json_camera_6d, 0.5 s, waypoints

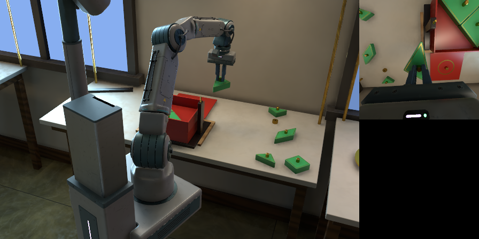R 177 -181 1704, -1 86 50, -94 -17 28, 13. Base. Camera 939, 0 -87 -50
{"arm": {"position": [0.177, -0.181, 1.704], "rotation": [-0.333, 0.472, -0.817, -0.943, -0.172, 0.285], "gripper": 0.013}, "base": [0.000, 0.000, 0.000]}

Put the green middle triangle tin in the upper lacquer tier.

{"arm": {"position": [0.064, -0.178, 1.699], "rotation": [0.242, 0.482, -0.842, -0.970, 0.112, -0.215], "gripper": 0.000}, "base": [0.000, 0.000, 0.000]}
